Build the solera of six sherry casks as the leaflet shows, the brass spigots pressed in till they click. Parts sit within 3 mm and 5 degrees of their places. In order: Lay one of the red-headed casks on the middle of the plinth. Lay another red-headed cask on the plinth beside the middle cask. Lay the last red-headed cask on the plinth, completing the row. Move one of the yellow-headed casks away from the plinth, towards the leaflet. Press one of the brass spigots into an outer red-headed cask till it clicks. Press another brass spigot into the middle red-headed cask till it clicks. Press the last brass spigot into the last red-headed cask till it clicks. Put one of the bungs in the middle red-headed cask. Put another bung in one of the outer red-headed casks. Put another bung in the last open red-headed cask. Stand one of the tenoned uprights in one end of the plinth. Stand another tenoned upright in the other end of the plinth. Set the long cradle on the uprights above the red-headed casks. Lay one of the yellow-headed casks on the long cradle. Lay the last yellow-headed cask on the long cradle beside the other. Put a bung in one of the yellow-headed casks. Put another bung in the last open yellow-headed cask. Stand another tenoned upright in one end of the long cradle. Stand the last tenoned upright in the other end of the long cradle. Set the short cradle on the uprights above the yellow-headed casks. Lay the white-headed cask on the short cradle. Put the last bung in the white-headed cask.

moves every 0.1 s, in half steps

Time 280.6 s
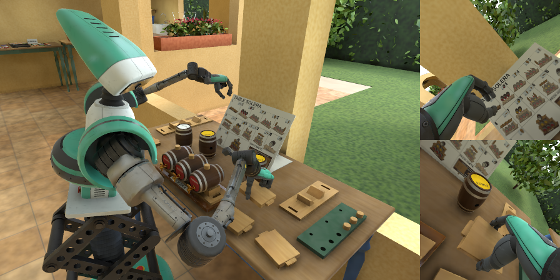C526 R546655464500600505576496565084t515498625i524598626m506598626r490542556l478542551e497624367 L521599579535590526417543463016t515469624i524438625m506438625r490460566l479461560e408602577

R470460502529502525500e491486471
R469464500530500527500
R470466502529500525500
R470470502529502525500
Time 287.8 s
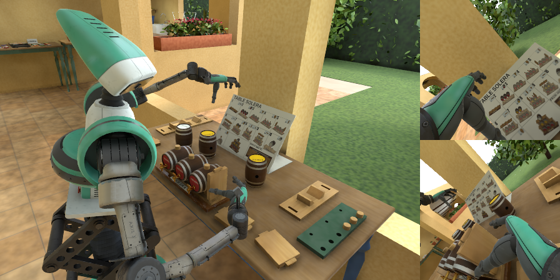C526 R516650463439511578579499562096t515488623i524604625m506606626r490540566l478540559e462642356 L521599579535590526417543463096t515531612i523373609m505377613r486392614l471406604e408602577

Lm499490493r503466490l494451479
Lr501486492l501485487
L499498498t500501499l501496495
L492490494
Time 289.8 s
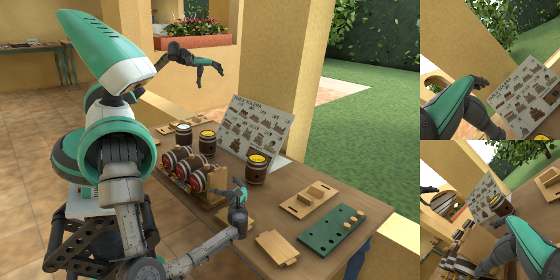C526 R516650463439511578579499562096t515488623i524604625m506606626r490540566l478540559e462642356 L501577565534591524417541462096t515517620i521393624m504391624r487390620l472393600e405594578

L497510503500504506500t500485504i500506502m500504501
L495516504499506508500t500498501i500499499m500499500
L493522504499506511500t500494502i500503501m500502501e502514499
L490528506497508515500t500508499i500495498m500498500e502522499
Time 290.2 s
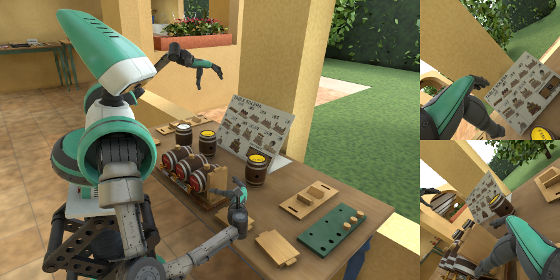C526 R516650463439511578579499562096t515488623i524604625m506606626r490540566l478540559e462642356 L500581566528593522413535466096t515510623i521395624m504392624r487390620l472393600e404595578

L488534508497512518500t500505499e500522497
L487538509497514518500e495522497
L482544510497516521500e492526496
L478548511495518522500e490530495
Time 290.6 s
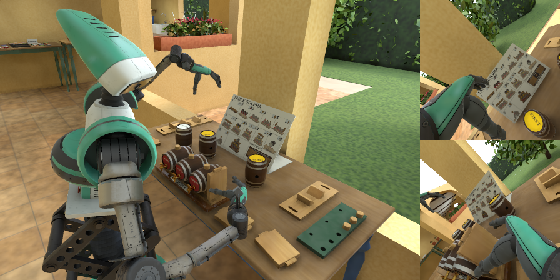C526 R516650463439511578579499562096t515488623i524604625m506606626r490540566l478540559e462642356 L496589567517597518406521475096t515515621i521392623m504391624r487390620l472393600e404600577

L475550514494522524500e488532495
L469554516493524522500e485534492
L463556518493526522500e481536490
L457558518493526522500e478534490
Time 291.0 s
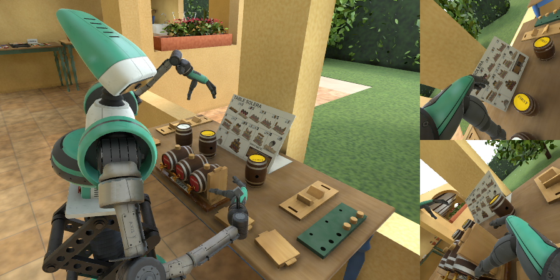C526 R516650463439511578579499562096t515488623i524604625m506606626r490540566l478540559e462642356 L489601571504599511400505492096t515515621i521392623m504391624r487390620l472393600e400607575

L452558517490528522500e474534488
L447558518488530520500e470532486
L442556521489532518500e463528484
L434556522489532515500e457526484
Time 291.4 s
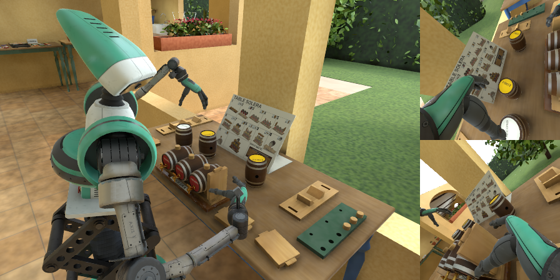C526 R516650463439511578579499562096t515488623i524604625m506606626r490540566l478540559e462642356 L477613574493600504401493514096t515515621i521392623m504391624r487390620l472393600e394614572

L430550523489532512500e453522482
L426546524488530510500e452518480
L423542524488530508500e449512480
L420538523490530503500e445506478
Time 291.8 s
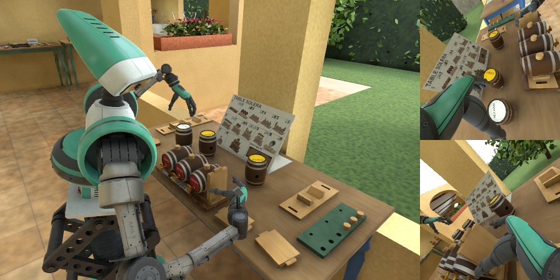C526 R516650463439511578579499562096t515488623i524604625m506606626r490540566l478540559e462642355 L461623579488599498407490536096t515515621i521392623m504391624r487390620l472393600e383619568

L419532522490528501500e445500478
L417524520492528499500e445494478
L416518519493526498500e448490479
L418510517495524497500e448486479
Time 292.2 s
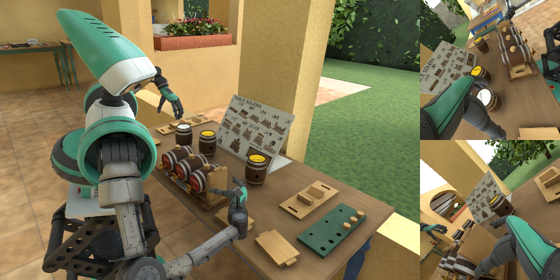C526 R516650463439511578579499562096t515488623i524604625m506606626r490540566l478540559e462642356 L444628584490599494416495553096t515515621i521392623m504391624r487390620l472393600e372619563

L421506518496522495500e451482479
L426500515498522494500e455478481
L431494514499520493500e458476481
L435490510499518493500e462476483
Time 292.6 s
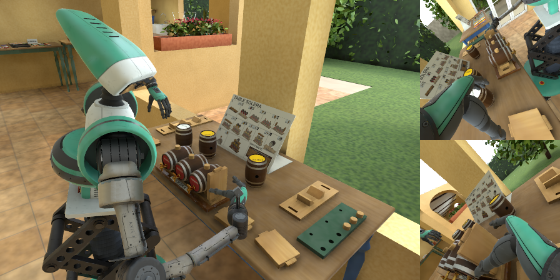C526 R516650463439511578579499562096t515488623i524604625m506606626r490540566l478540559e462642356 L429628587495600494424500565096t515515621i521392623m504391624r487390620l472393600e362615559

L442486509500516494500e467474486
L450484509503516495500e468468487
L455484506503514495500e474474488
L461484504503512495500e477476488
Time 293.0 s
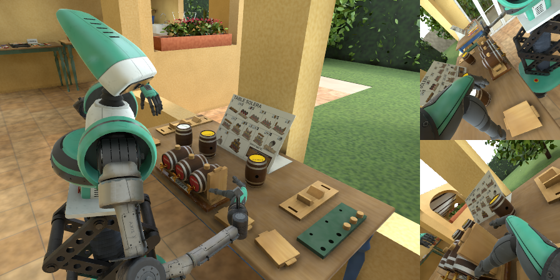C526 R516650463439511578579499562096t515488623i524604625m506606626r490540566l478540559e462642356 L419624589499600497432502573096t515515621i521392623m504391624r487390620l472393600e355610555

L469486503502510496500e482478491
L476488502502508496500e486482493
L481488503500506497500e490488495
L488492502502504499500e496492498
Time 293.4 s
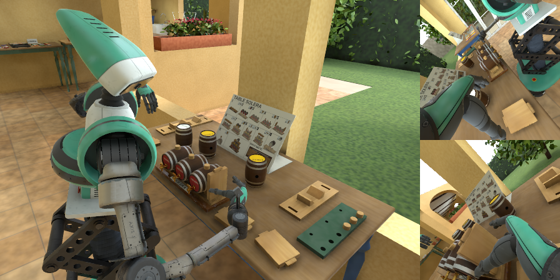C526 R516650463439511578579499562096t515488623i524604625m506606626r490540566l478540559e462642356 L414622589502600498436503577096t515515621i521392623m504391624r487390620l472393600e352606554

L496496501e498492501
hold
hold
L500498500
hold
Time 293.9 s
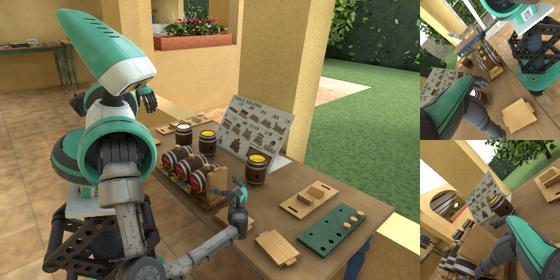C526 R516650463439511578579499562096t515488623i524604625m506606626r490540566l478540559e462642356 L413622589502600498436503577096t515515621i521392623m504391624r487390620l472393600e352605554

L500504500
L500518500
L500540500
L498566501
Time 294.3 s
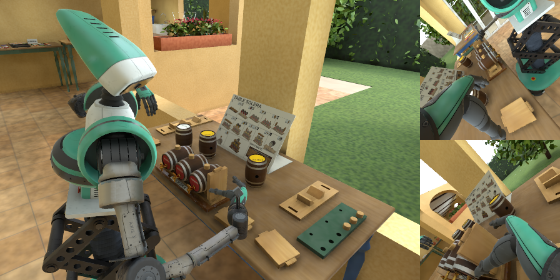C526 R516650463439511578579499562096t515488623i524604625m506606626r490540566l478540559e462642356 L414627589502600498436502577096t515515621i521392623m504391624r487390620l472393600e351607553

L500586503498500501500
L500598503e490508485
L500602503
L500602503
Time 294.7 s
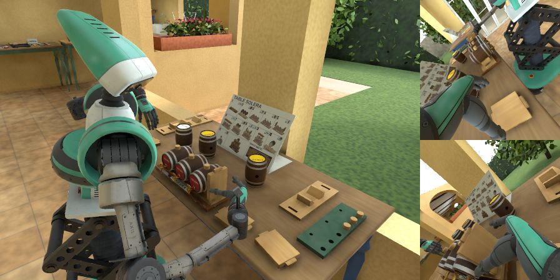C526 R516650463439511578579499562096t515488623i524604625m506606626r490540566l478540559e462642355 L413648590501600497436503577096t515515621i521392623m504391624r487390620l472393600e349609550

L500594503500500500500
L498582501
L500564500
L500542500e500500500
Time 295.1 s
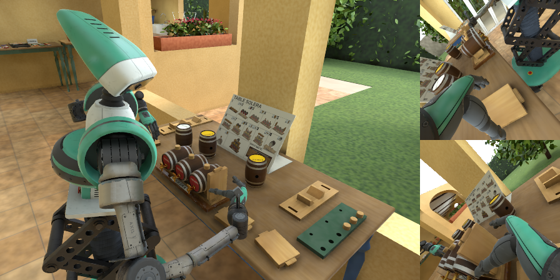C526 R516650463439511578579499562096t515488623i524604625m506606626r490540566l478540559e462642355 L413664590500600497436503577096t515515621i521392623m504391624r487390620l472393600e350612549

L500524500
L500512500
L500504500500498500500
L500500500
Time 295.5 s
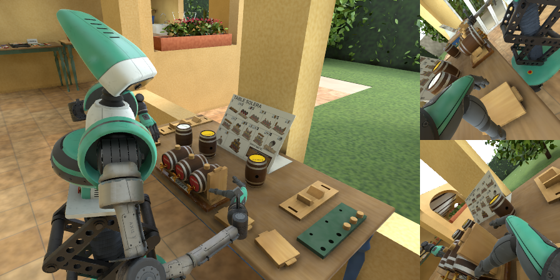C526 R516650463439511578579499562096t515488623i524604625m506606626r490540566l478540559e462642355 L413667590500600497436503576096t515515621i521392623m504391624r487390620l472393600e350612549

L500500500500500500500
hold
hold
L500504500
L500512500
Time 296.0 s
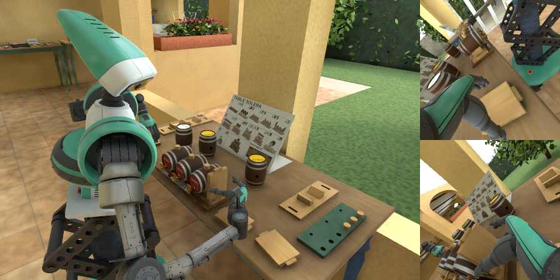C526 R516650463439511578579499562096t515488623i524604625m506606626r490540566l478540559e462642355 L413667590500600497436503577096t515515621i521392623m504391624r487390620l472393600e350612549

L500520500
L500524500
L499522498
L500516500
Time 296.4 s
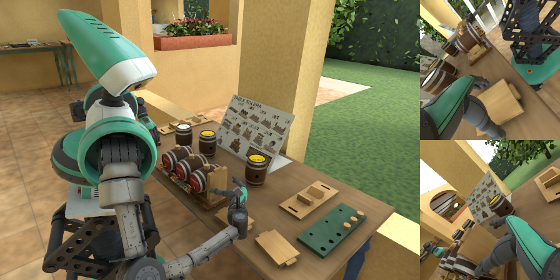C526 R516650463439511578579499562096t515488623i524604625m506606626r490540566l478540559e462642355 L413672590500600497436503577096t515515621i521392623m504391624r487390620l472393600e351613549

L500512500
L500508500
hold
hold
Lt500497501i500502501m500503501r500503501l500502502
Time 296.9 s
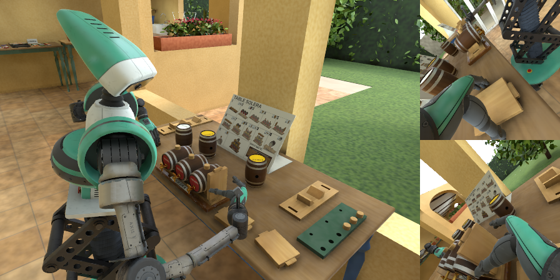C526 R516650463439511578579499562096t515488623i524604625m506606626r490540566l478540559e462642355 L413673590500600497436503577096t515515621i521392623m504391624r487390620l472393600e351613549

Lt500492503i500507503m500509501r500508502l500506504
Lt500488503i500511503m500512501r500512501l500510506
Li500510502m500511500r500511501l501510505
Li500509500m500505500r500511500l501509504
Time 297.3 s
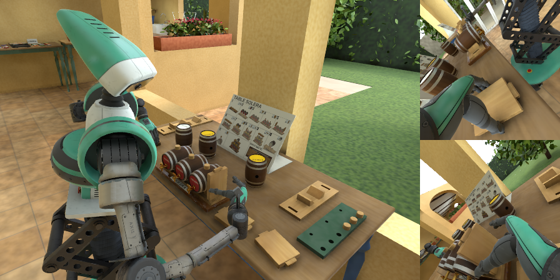C526 R516650463439511578579499562096t515488623i524604625m506606626r490540566l478540559e462642355 L413673590500600497436503577089t515506624i521402626m504402625r487402621l472402606e351613549

Lt500508498i500499500m500501500r500505500l500504502
Lt500495501i500503501m500502500r500501500
Lt500481502i500510502m500506500r500504500
Lt501464504i500522500m500514500r500505500l500503501
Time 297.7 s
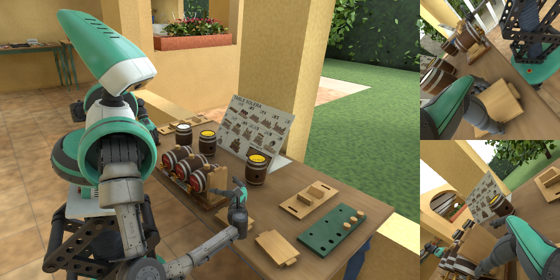C526 R516650463439511578579499562096t515488623i524604625m506606626r490540566l478540559e462642355 L413673590500600497436503577087t515506624i521404626m504404625r487405621l472406607e351613549

Ll501505502
Lt500467503i500520500m500513500r501506501
Li499519500m500512499l500503501
Li499518500
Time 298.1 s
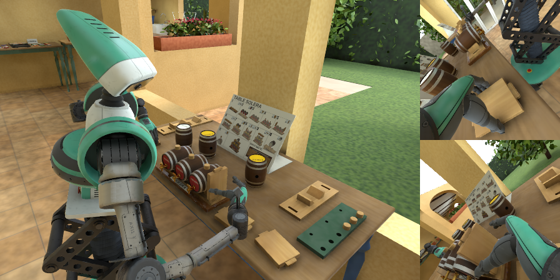C526 R516650463439511578579499562096t515488623i524604625m506606626r490540566l478540559e462642355 L413673590500600497436502577086t516507625i521406626m504406625r488406622l472411609e351613549

Lr500504500
L498498501
L498492501
L500482500
L502472499
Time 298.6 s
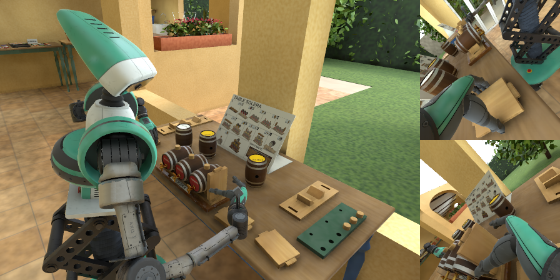C526 R516650463439511578579499562096t515488623i524604625m506606626r490540566l478540559e462642355 L413672590500600497436502577086t516506625i521406625m504406625r487406622l472411609e350613549

L502464499
L500460500
L500464500
L500472500t499467502i500519500r501505500e497488503
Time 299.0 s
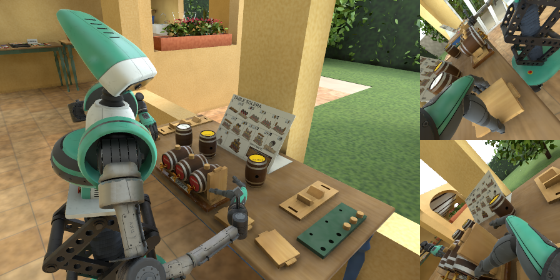C526 R516650463439511578579499562096t515488623i524604625m506606626r490540566l478540559e462642355 L413664590501600497436503577086t516506625i521406625m504406625r487406622l472411609e350613549

L500482500
hold
L500496500
hold
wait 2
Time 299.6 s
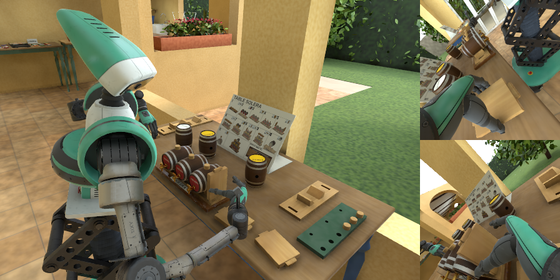C526 R516650463439511578579499562096t515488623i524604625m506606626r490540566l478540559e462642355 L413662590500600497436503577086t516507625i521406625m504406625r487406621l472411609e350611549

L502494499497496503500
L503486495494490502500t498467502
L511476488490482503500
L517468480484476503500
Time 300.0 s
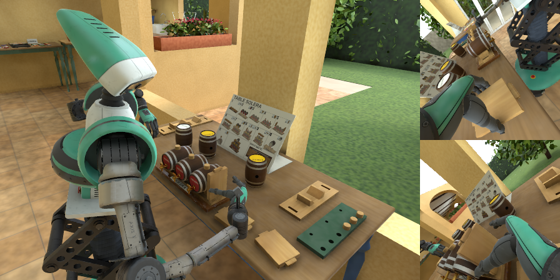C526 R516650463439511578579499562096t515488623i524604625m506606626r490540566l478540559e462642355 L415659589499600491429505570086t515507625i521406625m504406625r487406621l472411609e349611549

L522464473480472501500
L525464468479470500500
L527466467479468500500
L527470467477468501500
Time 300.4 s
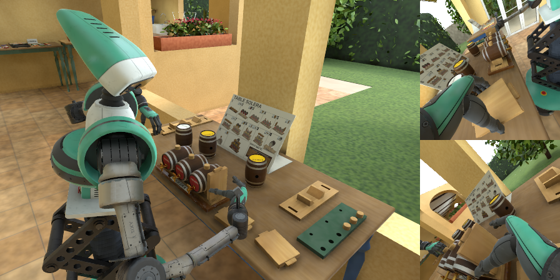C526 R516650463439511578579499562096t515488623i524604625m506606626r490540566l478540559e462642355 L420652581502597476416514552086t515507625i521407625m504406625r487406621l472411609e348613546

L528474468476470499500e499528480
L528478468476472499500e500530479
L528480468476472499500
L525480468473472499500
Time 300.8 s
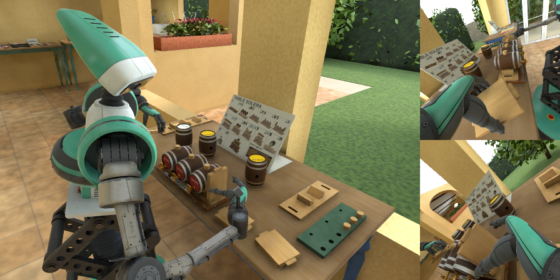C526 R516650463439511578579499562096t515488623i524604625m506606626r490540566l478540559e462641356 L426647574508592461407521530086t515507625i521407625m504406625r487406621l472411609e348617542

L525482468472472498500
L525484468472474498500
L525484468473474499500
L524486469472474498500
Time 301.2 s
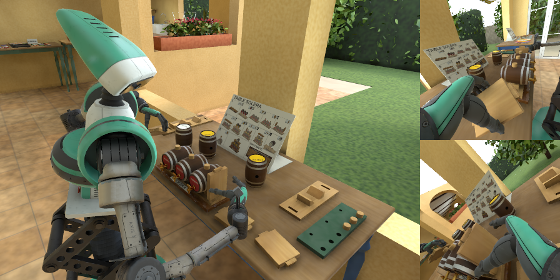C526 R516650463439511578579499562096t515488623i524604625m506606626r490540566l478540559e462642356 L432643567518582446404525507086t514507625i521407625m504406625r487406621l472411609e346620537

L524488469472476498500
L524490469471476496500e489506472
L524490469471478496500t500468503r500505500
L524492469469478497500
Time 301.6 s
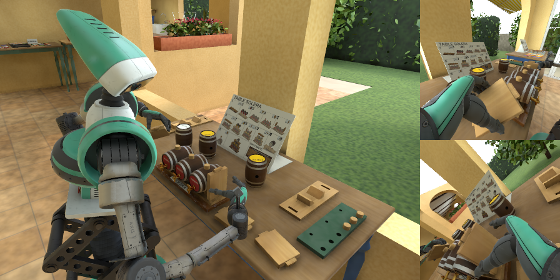C526 R516650463439511578579499562096t515488623i524604625m506606626r490540566l478540559e462642355 L437641560530568433405527485086t514507624i521407625m504407625r487406621l472411609e344622531

L524492469469478497500
L524494469468478496500
L524494469468480496500
L524496469468482496500
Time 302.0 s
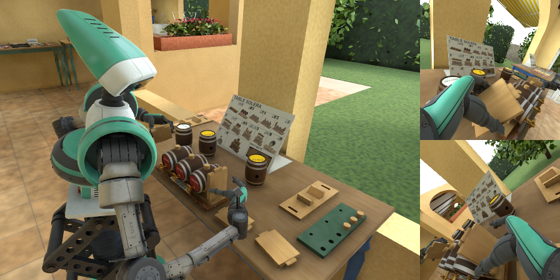C526 R516650463439511578579499562096t515488623i524604625m506606626r490540566l478540559e462642355 L443639554542551425409523465086t514508624i521407625m504407625r487407621l472411609e343624524

L522498468468482496500
L522500468466482494500t501467503m501511500
L521502469468482493500e499508462
L522504471468484493500e497506463
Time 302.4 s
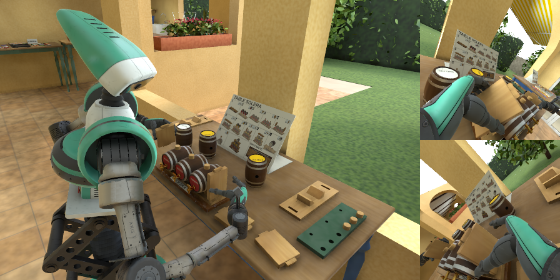C526 R516650463439511578579499562096t515488623i524604625m506606626r490540566l478540559e462642355 L448639547553531421415516449086t515508624i521407625m504407625r487407621l472411609e342627516

L522508468465484493500e500508463
L522510468465486493500e506514464
L522518471468488493500e507516462
L519522473472490495500
